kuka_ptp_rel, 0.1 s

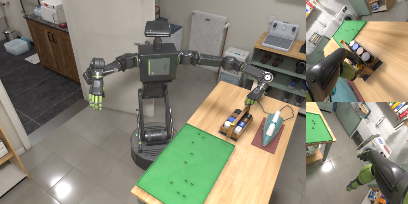R joints 86 57 -41 89 63 -104 27, 521 -396 350, 0 0 -100, 99 -16 0, 96, tips 15 -12 123, 21 106 124, 4 106 125, -13 107 122, -28 104 102. L joints 83 74 -82 35 126 -96 -101, 400 618 128, 3 -2 -100, -45 89 -3, 19, tips 15 -30 124, 24 -64 126, 6 -63 125, -10 -42 58, -21 -40 53. Torso joints 437. Base. Camera 1633 -233 1256, -76 10 -64, 12 99 0

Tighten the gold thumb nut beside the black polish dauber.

L: PTP_REL {A1 0.00, A2 -0.36, A3 0.03, A4 -0.69, A5 -0.07, A6 -0.52, A7 -0.61}
L: GRIP(15.5)
L: SET_thumb({thumb_x -0.5, thumb_y 1.9, thumb_z 0.6})
L: SET_index({index_x 0.4, index_y -2.7, index_z 0.5})
L: SET_middle({middle_x 0.0, middle_y -2.5, middle_z 0.5})
